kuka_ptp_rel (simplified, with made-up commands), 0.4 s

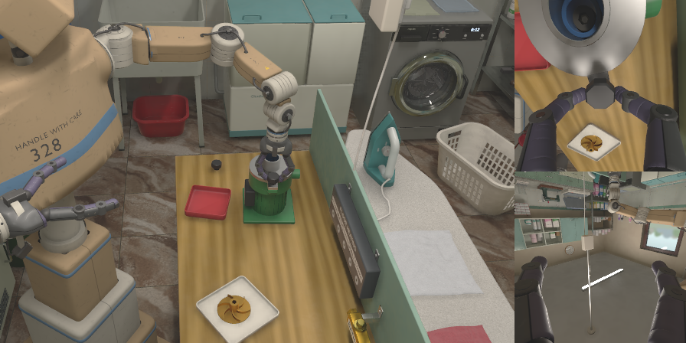R joints 40 65 0 118 -50 39 0, 364 -212 619, 23 97 -7, -97 24 4, 126, tips 0 -74 146, 0 74 147. L joints 88 47 -106 69 -73 5 -48, 434 436 202, 0 0 -100, 94 33 0, 29, tips 0 23 146, 0 -22 146. Torso joints 705. Base. Camera 926 -703 1226, -34 70 -63, 88 47 5

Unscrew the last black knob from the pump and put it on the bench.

R: PTP_REL {A1 -0.11, A2 0.03, A3 0.04, A4 0.04, A5 0.06, A6 0.00, A7 -0.01}
L: PTP_REL {A1 0.24, A2 -0.06, A3 -0.53, A4 0.07, A5 0.31, A6 0.18, A7 47.70}
L: GRIP(13.8)
